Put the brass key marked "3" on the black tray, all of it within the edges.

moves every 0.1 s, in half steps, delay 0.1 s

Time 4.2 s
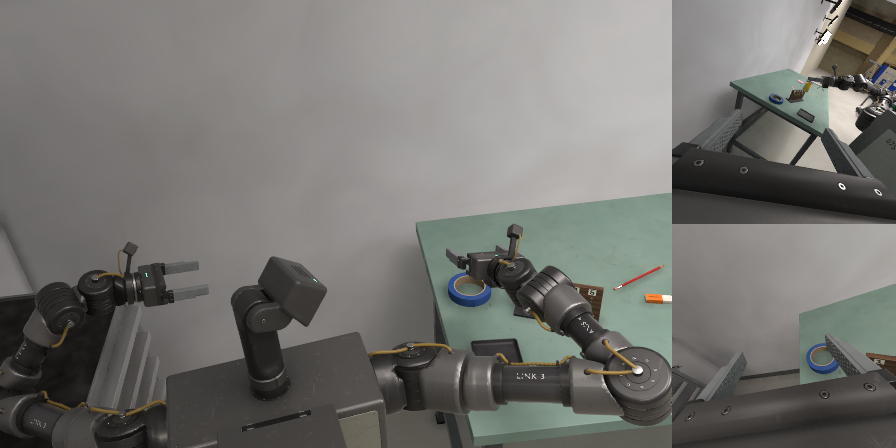C535 R556736556472531591595519523110e603718436 L407725539592517534537484408110e306753482

hold
R500498500 L500498500
R500490500e500492500 L500490500e500492500
R500482500e500482500 L500482500e500482500
R500472500e500470500 L500472500e500472498
R500464500e500462500 L500464498e500464498
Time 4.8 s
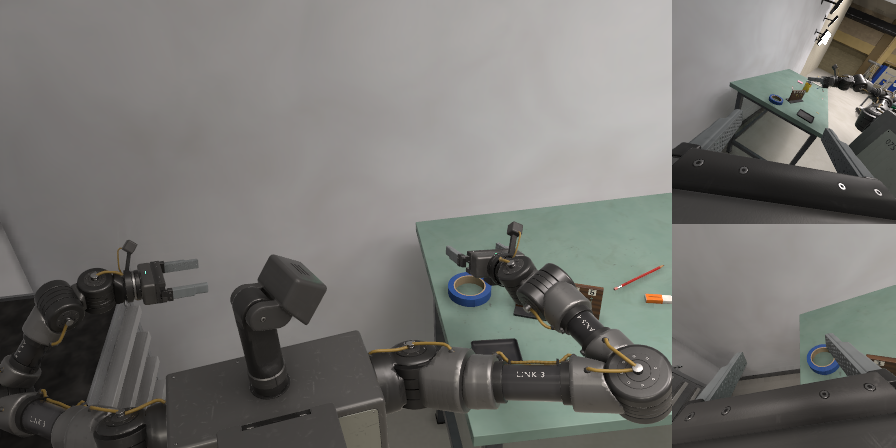C535 R556733556472531591595519523110e603714436 L407723539592517534537484408110e306750482

R500454500e500456500 L500454500e500456500
R500448498e500452498 L500448500e501450504
R500444500e498448498 L500442500e501446504
R500452500e498454500 L500452500e500454502
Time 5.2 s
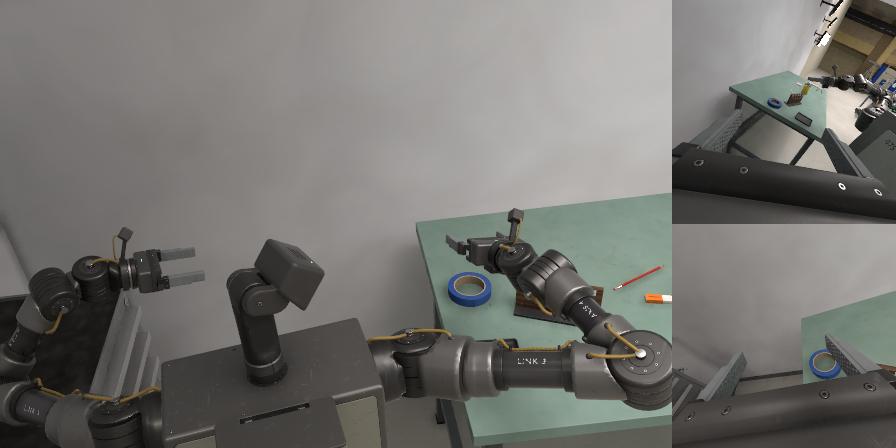C535 R556724556472531591595519523110e603704436 L407713539592517534537484408110e306740483

R500460500e500460500 L500460500e500460500
R500460500e500462500 L500462500e500462500
R500460500e500462500 L500460500e500462500
R500462500e500462500 L500462500e500462500
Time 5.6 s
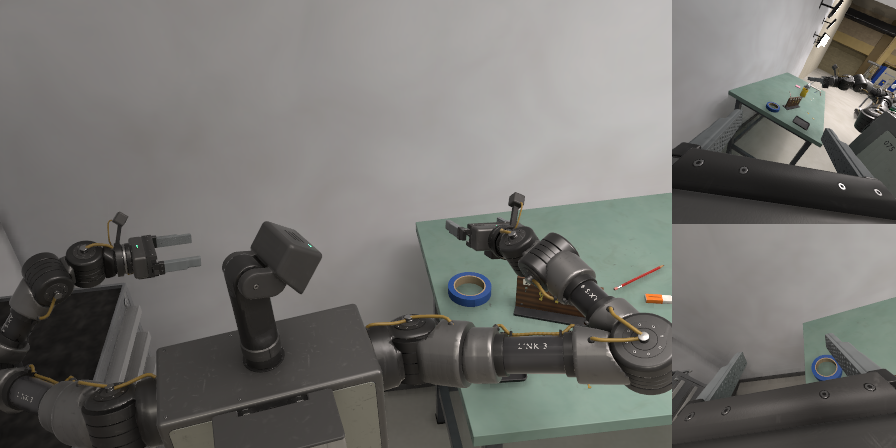C535 R556715556472531591595519523110e603696436 L407704539592517534537484408110e306732483

R500466500e500464500 L500466500e500464498
R500464500e500464500 L500464500e500464498
R500462500e500462500 L500462500e500462500
R500460500e500460500 L500460500e500462502
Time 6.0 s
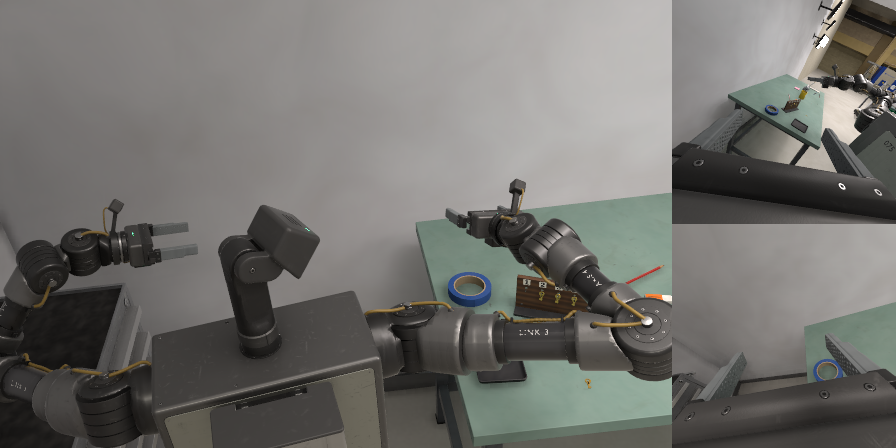C535 R556707556472531591595519523110e603689436 L407697539592517534537484408110e306724483

R500462500e500462500 L500462500e500464500
R500462500e500464500 L500462498e500464500
R500464500e500466500 L500464498e500464498
R500466500e502466500 L500466500e500466498
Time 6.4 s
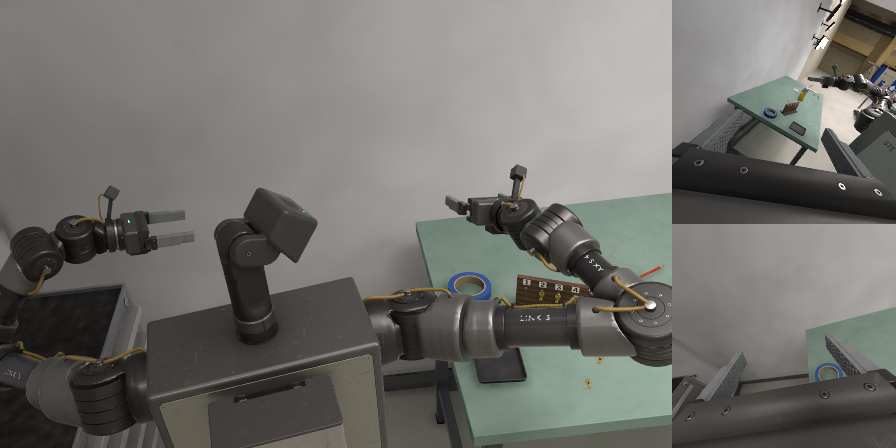C535 R556699556472531591595519523110e603681436 L407689538592517534537484408110e306716483

R500462498e500462500 L500462500e500462500
R500458500e500458500 L500460500e500460500
R500460500e500458500 L500458500e500460500
R500460500e500460500 L500460500e500460500
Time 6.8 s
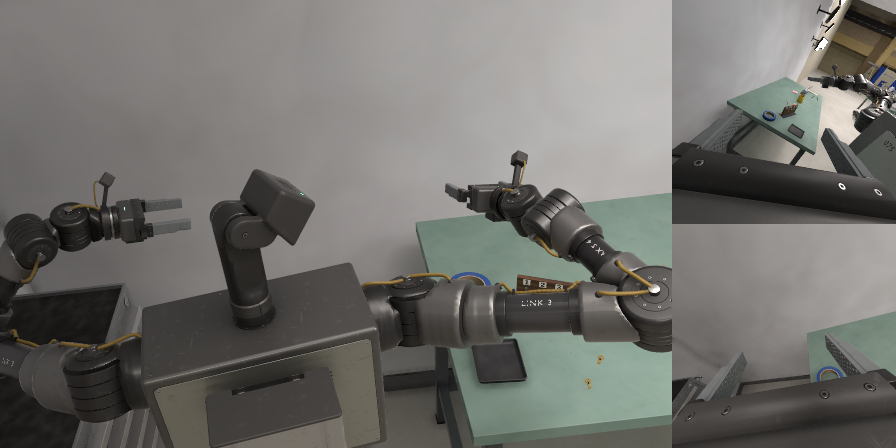C535 R556693556472531591595519523110e603675436 L407682539592517534537484408110e306711483

R500460500e500460500 L500460500e500460500
R500460500e500460500 L500460500e500460498
R500458500e500458500 L500458500e500458500
R500458498e500460500 L500458500e500458500
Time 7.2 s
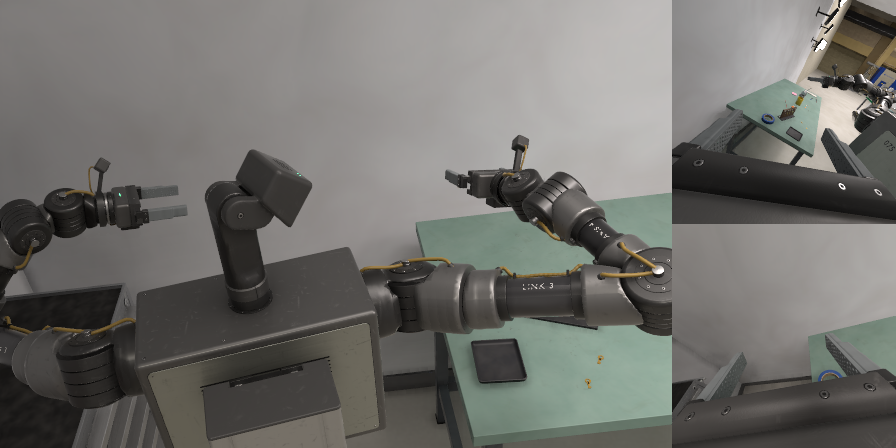C535 R556684556472531591595519523110e603667436 L407674539592517534537484408110e306702483

R500458500e500458500 L500458500e500458500
R500458500e500458500 L500458500e500458500
R500458500e500458500 L500458500e500460498
R500460500e502460500 L500460500e500460498
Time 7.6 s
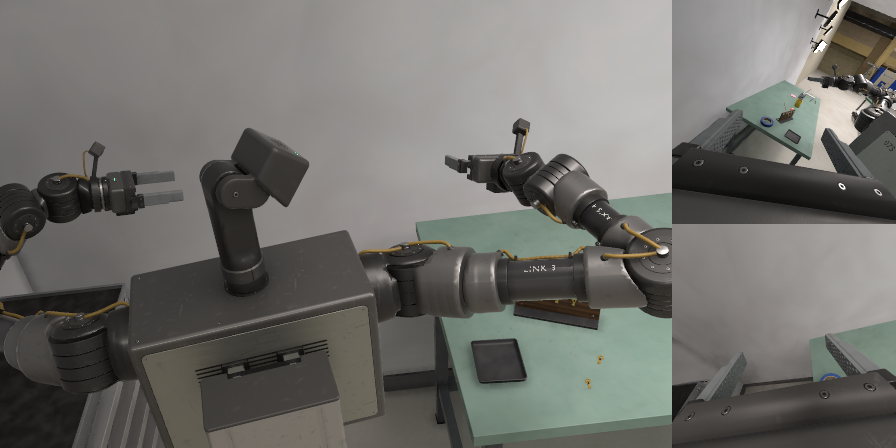C535 R556675556472531591595519523110e603656436 L407664539592517534537484408110e306691483

R500468500e502464500 L500468498e499464494
R500476500e502472500 L500476498e499472496
R500486500 L500486500e500484498
hold
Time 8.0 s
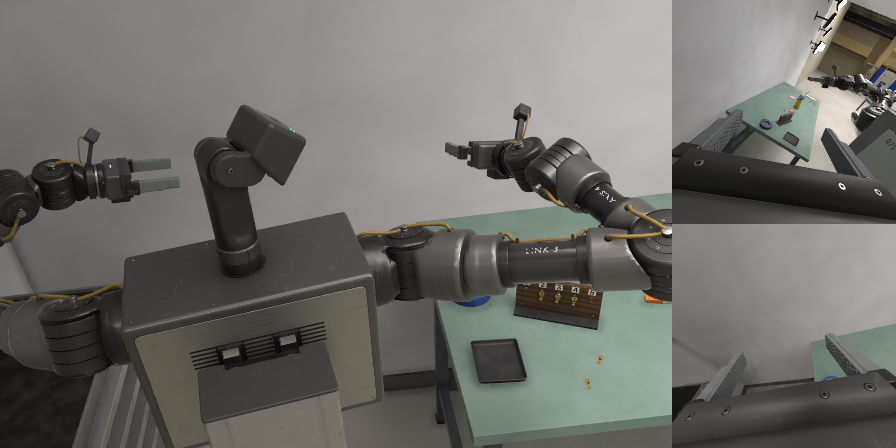C535 R557669556472531591595519523110e603650436 L407658538592517534537484408110e306686482

R498498500
hold
hold
hold
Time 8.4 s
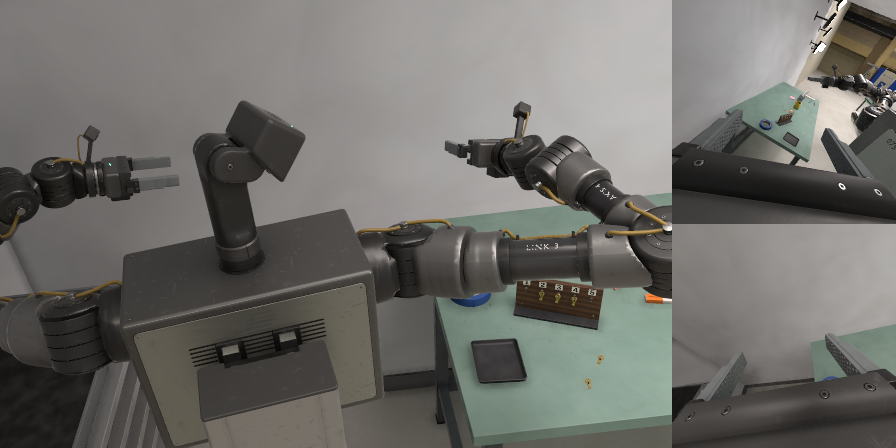C535 R556669556472531591595519523110e603650436 L407658539592517534537484408110e306686482

R512520496496504499495
R523546494491506497488
R533572493485510494500
R543588491481512493486 L500500500
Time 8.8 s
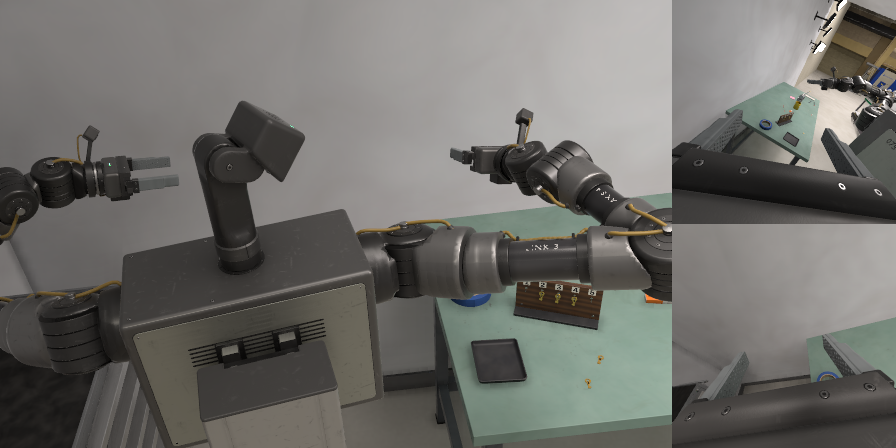C535 R560677555476536590597519518098e603651435 L407658539592517534537484408110e306686482

R547600489479514493500
R549602488479516493492
R547602489478516491500
R549602486478516491492
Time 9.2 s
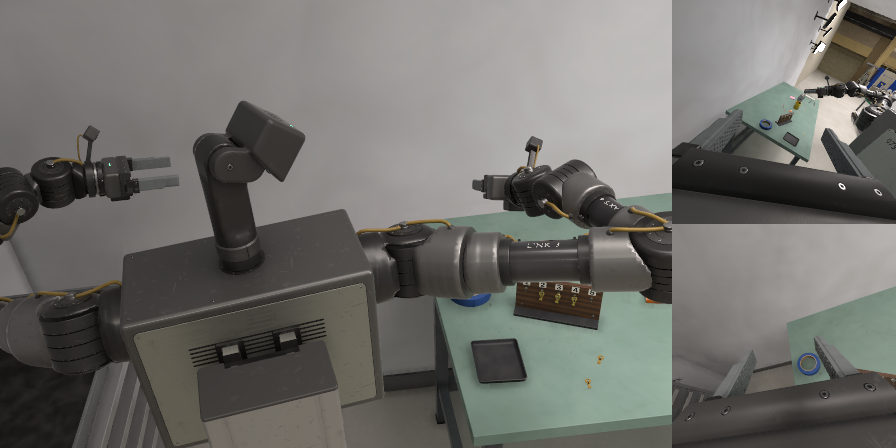C535 R569695553486549586598516507081e603652436 L407658539592517534537484408110e306686482

R549602486478514491500
R549602486479514493491
R549602486477516493500
R549602486476516491492
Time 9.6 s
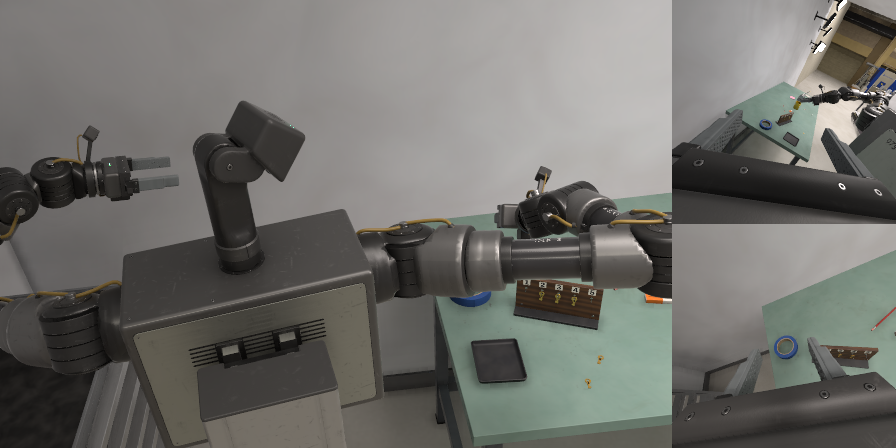C535 R580718550499563578599510493064e606654442 L407658539592517534537484408110e306686482

R549602486478516491500e513516543
R547600487478514491492e513524543
R546600485479514493500
R548598484479516493492
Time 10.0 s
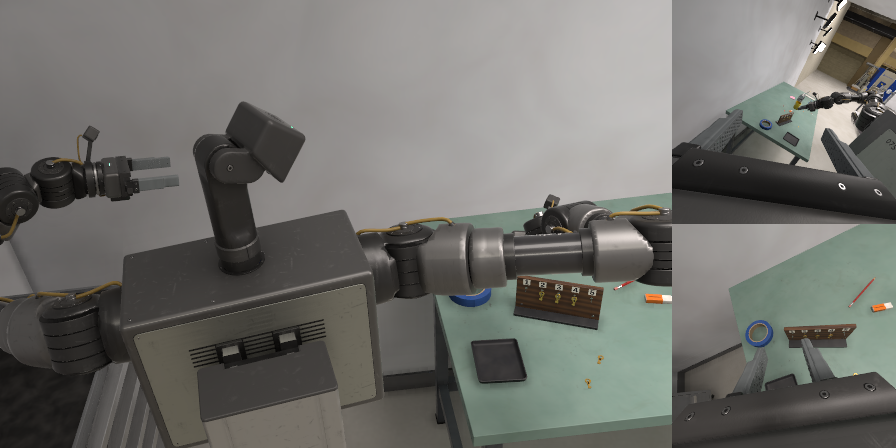C535 R590739548510574567598503482048e608658451 L407658539592517534537484408110e306686482

R547600487478516491500
R545598491478514491492
R540596500478514491500
R538592508479516493493
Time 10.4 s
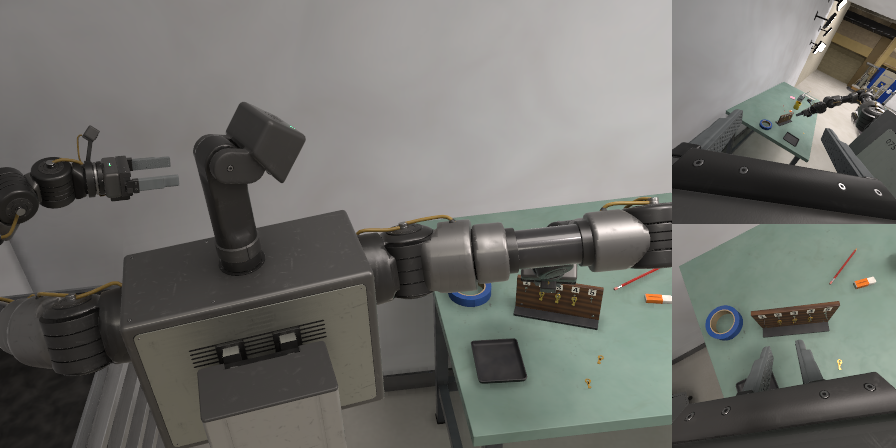C535 R599760546521582554596494472032e610662465 L407658539592517534537484408110e306686482

R531588517479514493500
R526578522481512493497
R517558522487510494500
R511540517491508495500
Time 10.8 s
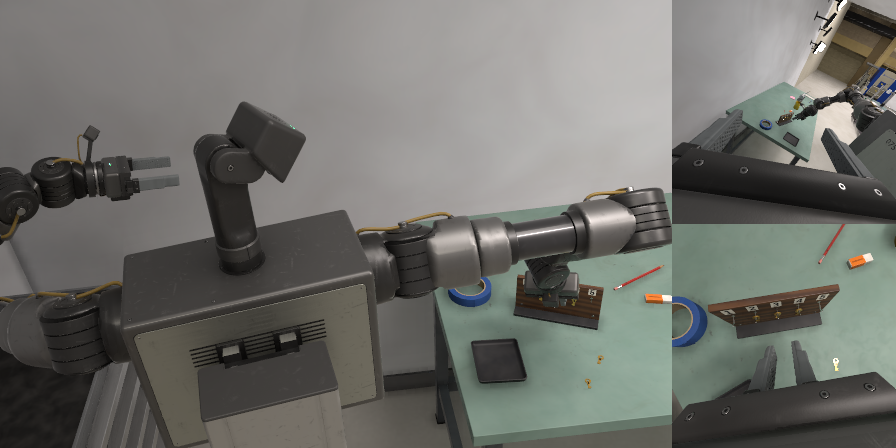C535 R604776550528587541593486465022e609670483 L407658539592517534537484408110e306686482

R505518507
hold
hold
hold
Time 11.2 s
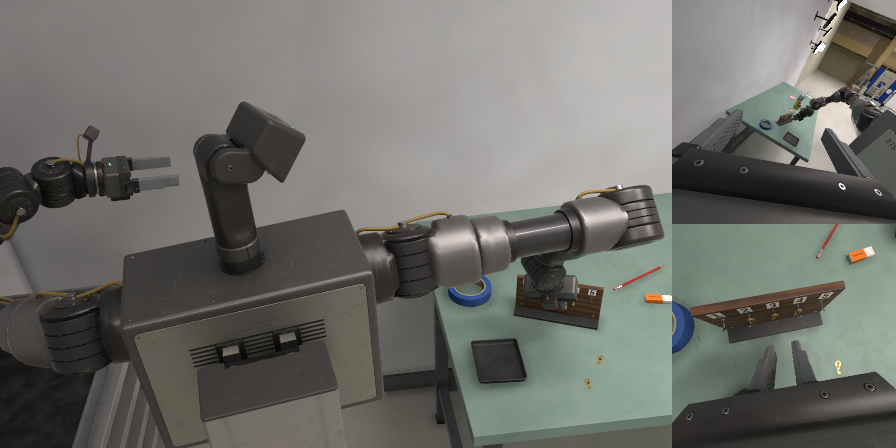C535 R605778551530587539592484464022e608671486 L407658539592517534537484408110e306686482

hold
R504510516
R511518531
R514522538
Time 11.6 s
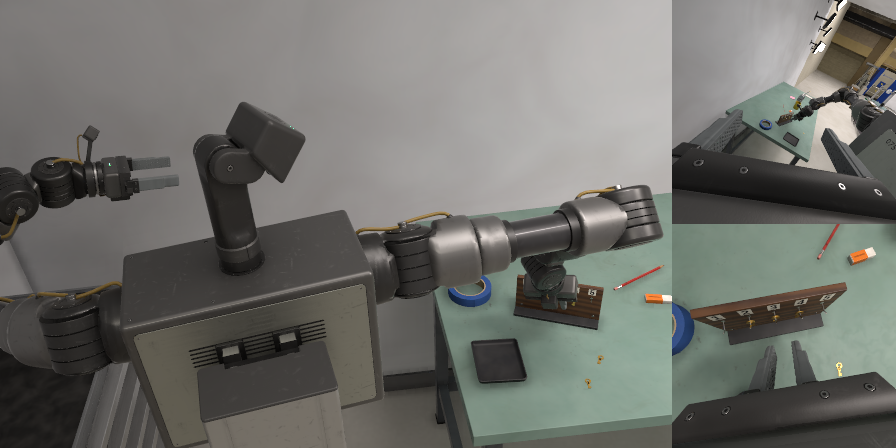C535 R606779553530587539592484464022e608672487 L407658538592517534537484408110e306686483

R514518536
R510514529
R510508525
R509506521
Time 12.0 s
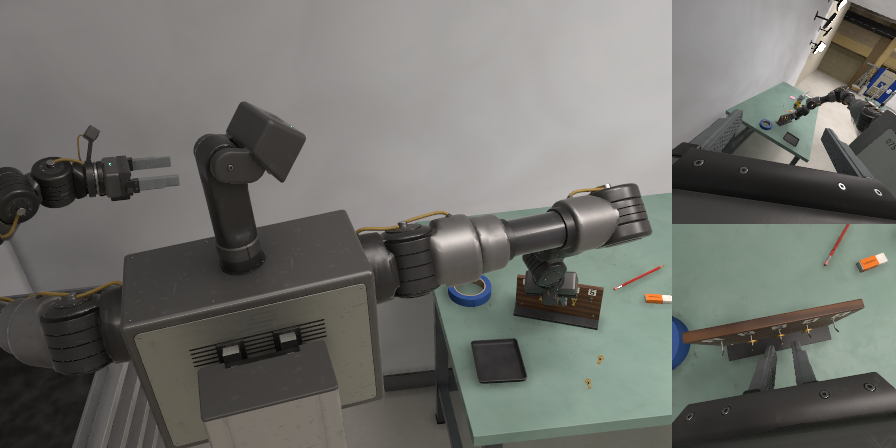C535 R609783561530587538592484464022e606675494 L407658539592517534537484408110e306686482

R507504517
R503504510
hold
hold
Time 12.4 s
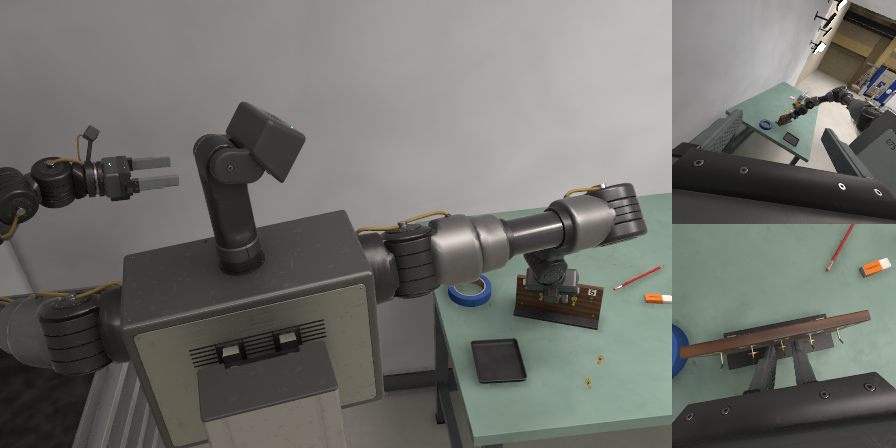C535 R610784563530587539592484464022e606676496 L407658539592517534537484408110e306686482

R500498498500498500497
hold
hold
R498500500500502500497
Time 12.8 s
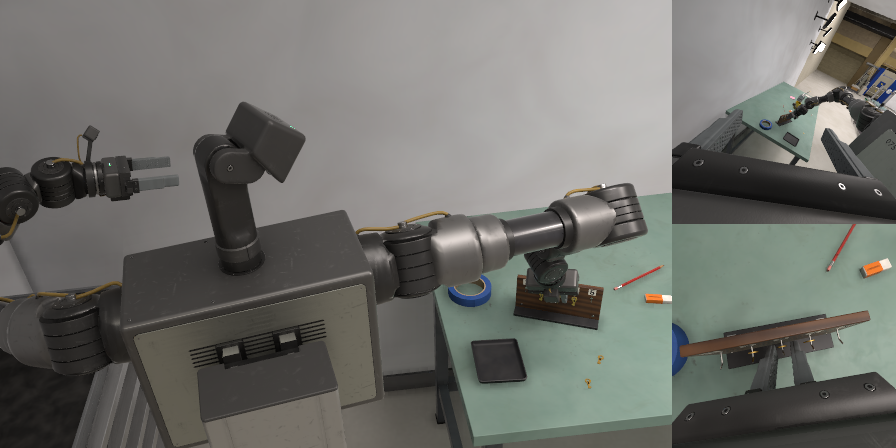C535 R610784563530587539592484465019e606676496 L407658539592517534537484408110e306686482

hold
R500500502500500500497
hold
R500500500500500500497
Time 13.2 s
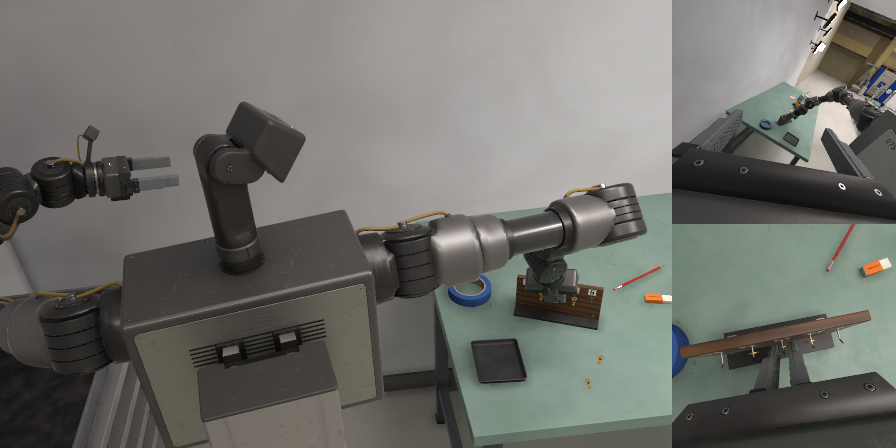C535 R610784563530587539592484464013e606676496 L407658539592517534537484408110e306686482

hold
hold
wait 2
R497498496498500500500
R497496492496500503500
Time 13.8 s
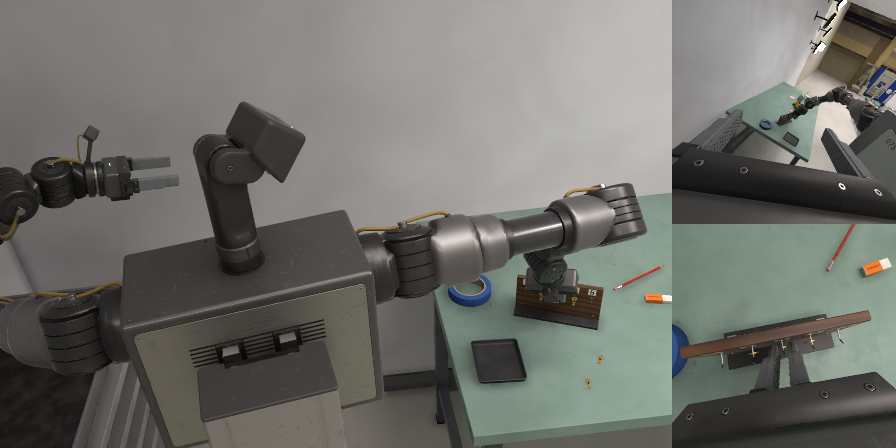C535 R609784563530587538592484464013e606676496 L407658539592517534537484408110e306686482

R497494490494500503500
R496492488494500503500
R496490488494502501500
R496488488494502501500
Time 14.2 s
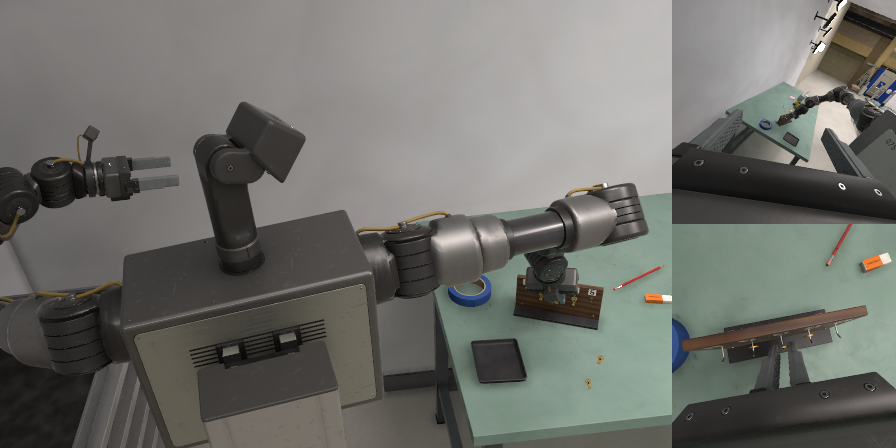C535 R609782561529589535592484464013e606675495 L407658539592517534537484408110e306686482

R494486485496502503500
R488484476498504502500
R472486460503508504500
R453490446505512505500
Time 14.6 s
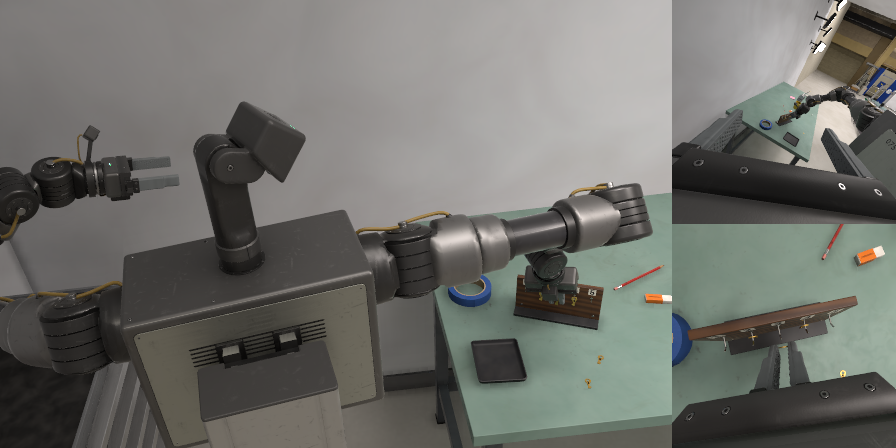C535 R606779556528590533591486462013e607673491 L407658539592517534537484408110e306686482

R432502440505514507500
R418512440503516508500
R410518441503518508500
R410520439503518508500
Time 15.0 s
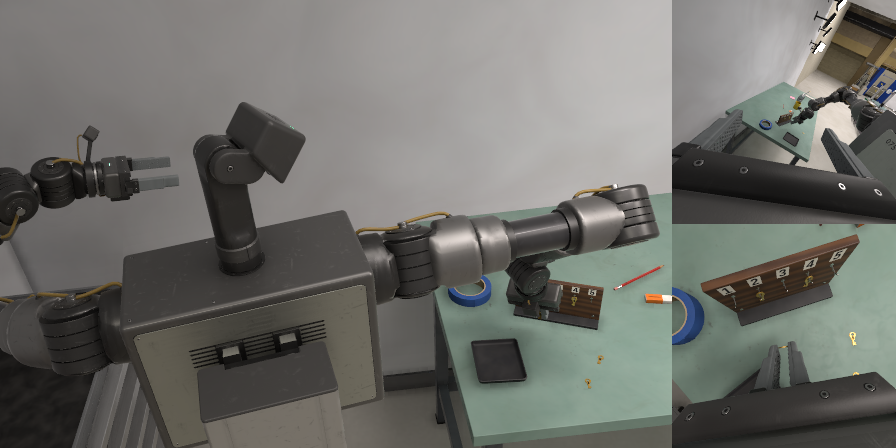C535 R592780545527590533588491453013e608672489 L407658538592517534537484408110e306686482

R410520439503516508500
R412518441501516508500
R414518440501516508500e482532553
R421516445503514508500e473532559
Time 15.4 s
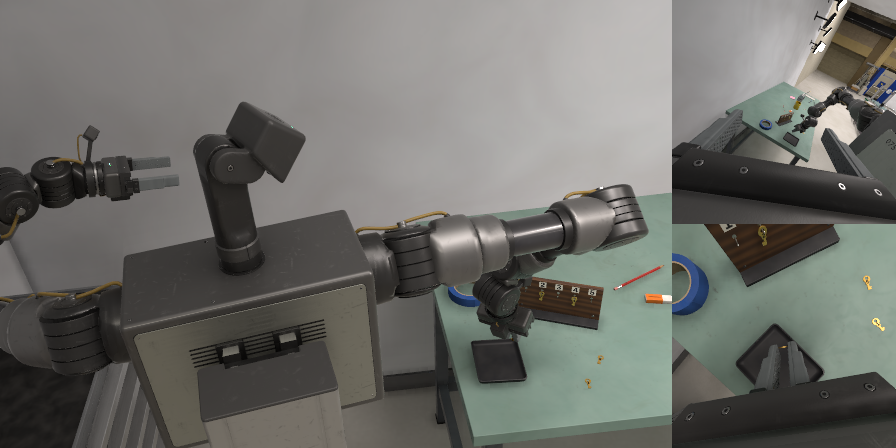C535 R572785531526591531581497441013e605679498 L407658538592517534537484408110e306686482

R437512459503512506500e474532555
R457510470501508504500
R479506485
hold
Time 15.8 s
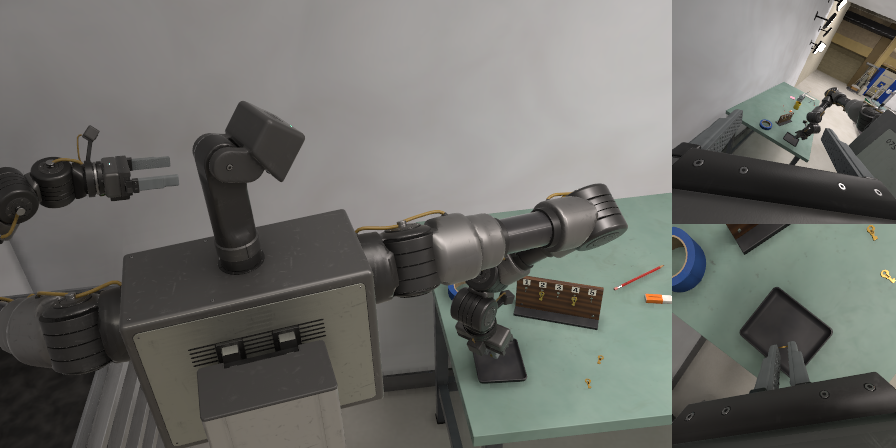C535 R562786525525591531577500437013e601684507 L407658539592517534537484408110e306686482

hold
hold
R500500500
R502510502500500500496
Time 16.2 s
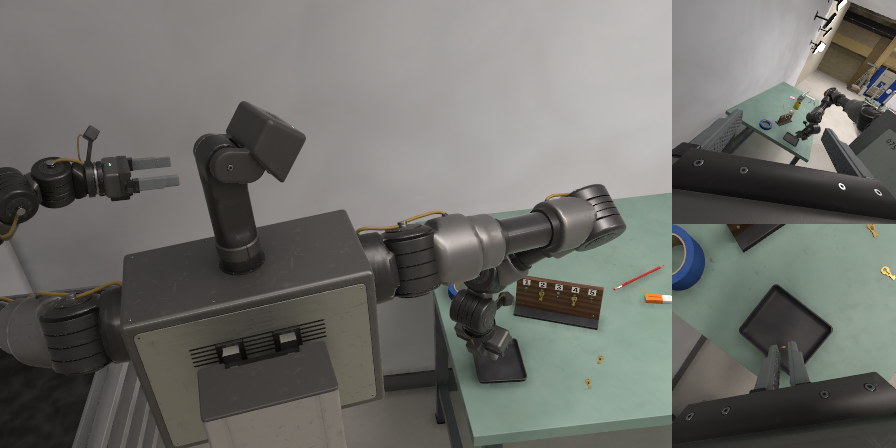C535 R562787525525592531577500437013e600684507 L407658539592517534537484408110e306686482

R509528507498502500509
R514540510
R514538514498500502500
R514528514498500502500
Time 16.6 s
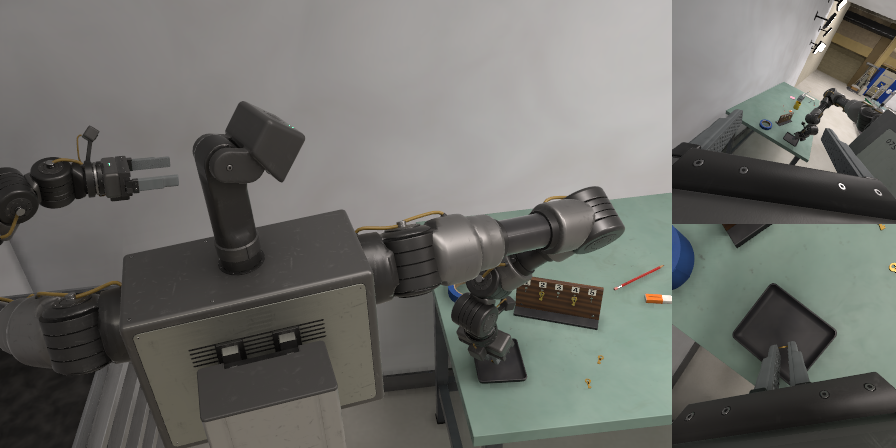C535 R565793526525592530577500436013e600686507 L407658539592517534537484408110e306686482

R512514512499500504500
R510508513497500505500
R508506511
R508508511496500503500
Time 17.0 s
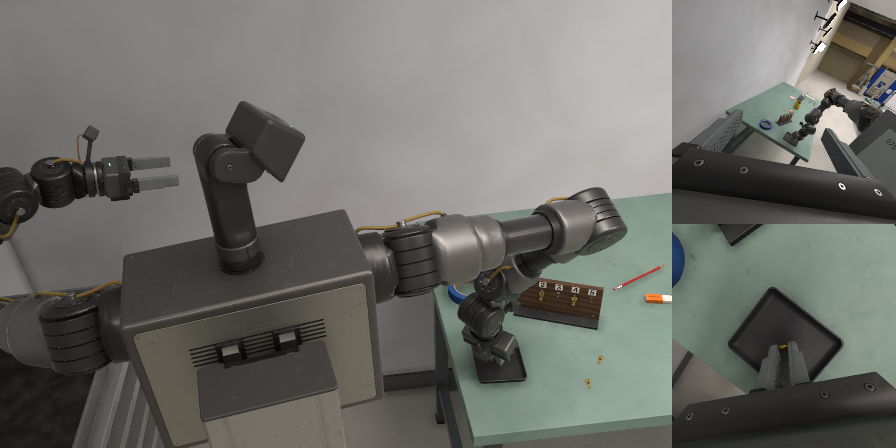C535 R567796529523593528577500436013e601685506 L407658538592517534537484408110e306686482

R507510509496500503500
R507508505
R502504502
hold
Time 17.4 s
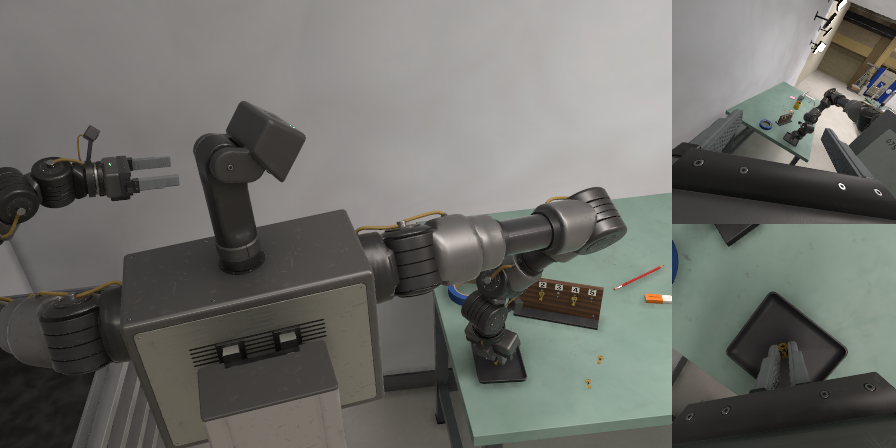C535 R568797530522594526577500436013e601685506 L407658539592517534537484408110e306686482

hold
R500500500500500500513
hold
hold
hold
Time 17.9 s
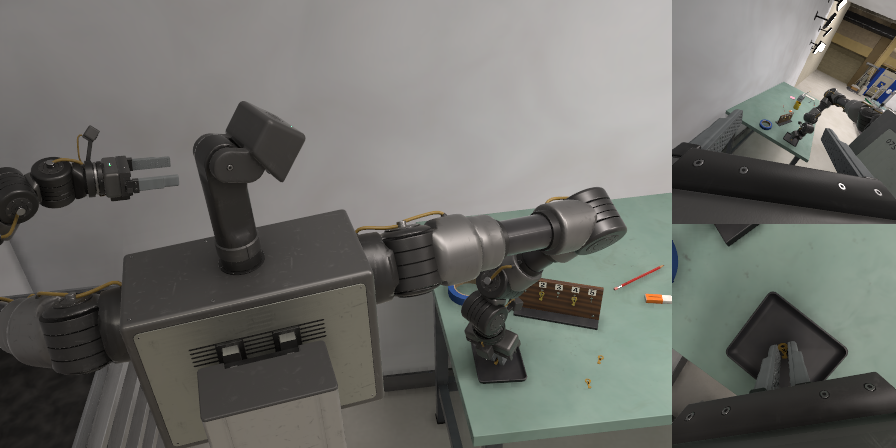C535 R568797530522594526577500436013e601685506 L407658539592517534537484408110e306686482

hold
hold
hold
hold
R500490500500500500506
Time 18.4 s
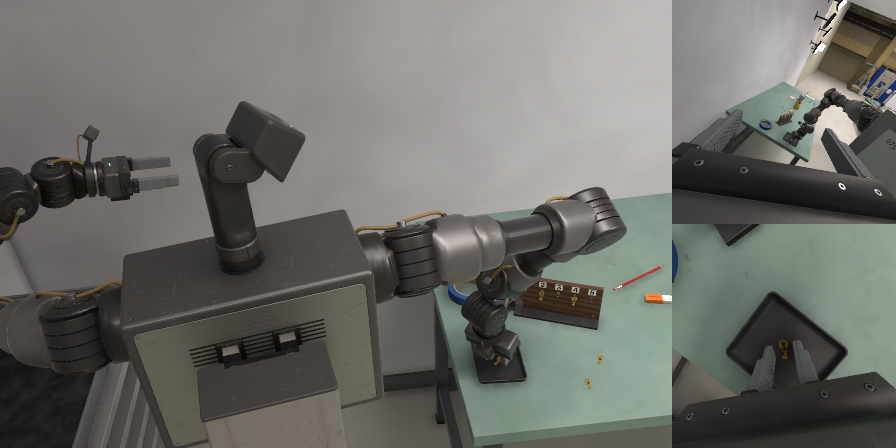C535 R568797530522594526577500436026e601685506 L407658539592517534537484408110e306686482

R500474498
R497452496502500498521
R497434494503500495500
R495428495505500495526
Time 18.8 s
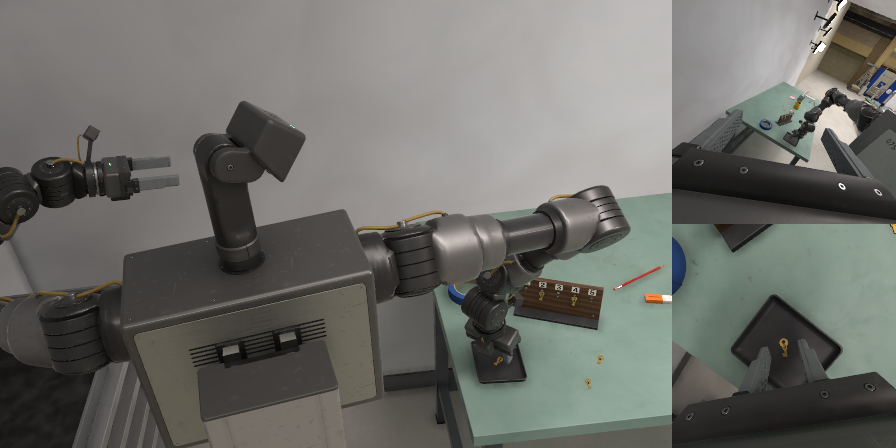C535 R568791530523594527577500436052e602682503 L407658539592517534537484408110e306686482

R495430495505500495500
R495442497506500497513
R498458498
R500476498502502498500
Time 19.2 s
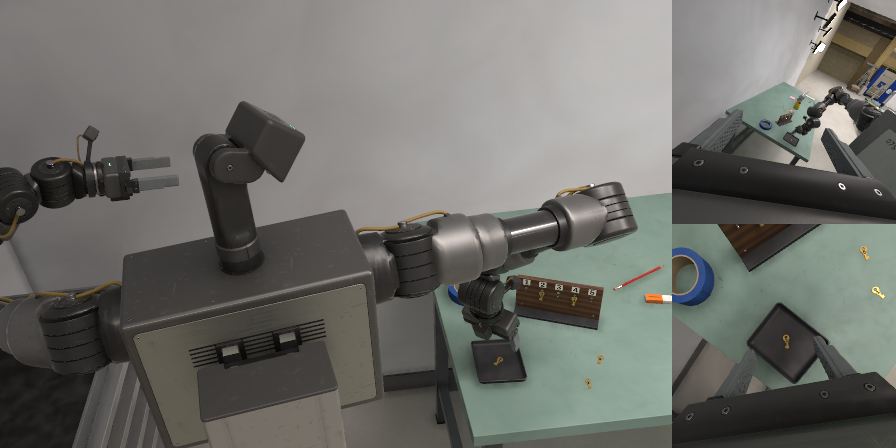C535 R567777529525592531577501436080e604678500 L407658539592517534537484408110e306686482

hold
R500498500
hold
hold
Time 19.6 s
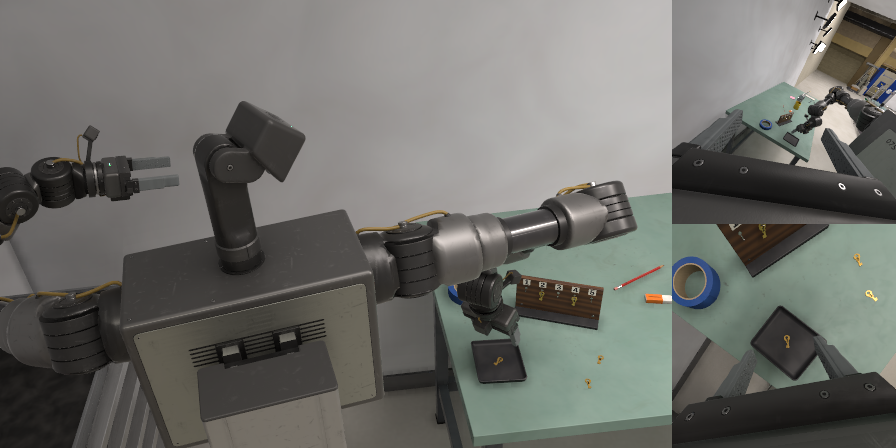C535 R567775529526592531576500436080e603678502 L407658539592517534537484408110e306686482

hold
hold
hold
hold
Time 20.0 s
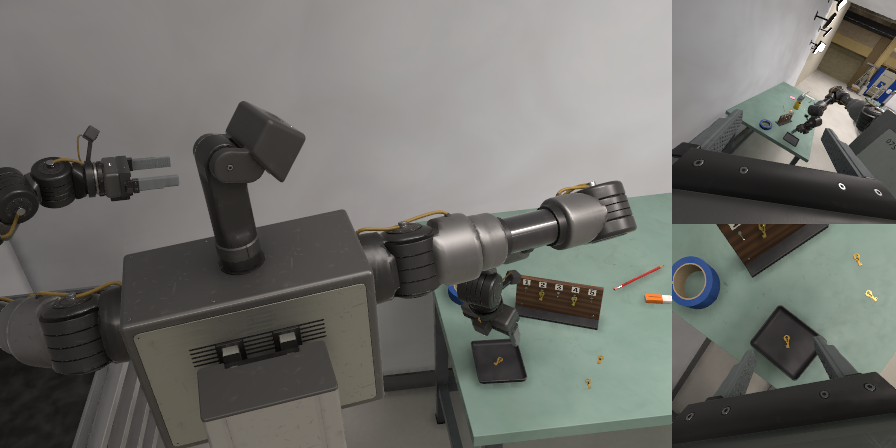C535 R567775529526592531576500436080e603678502 L407658539592517534537484408110e306686482

hold
hold
hold
hold
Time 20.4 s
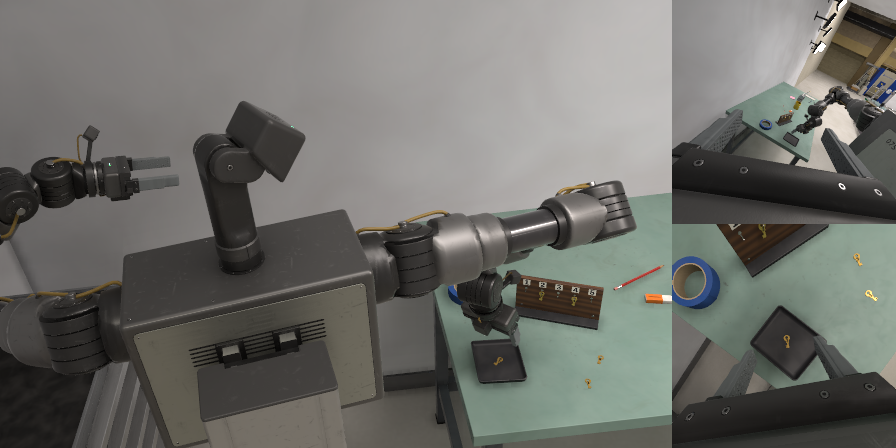C535 R567775529526592531576500436080e603678502 L407658539592517534537484408110e306686482

done
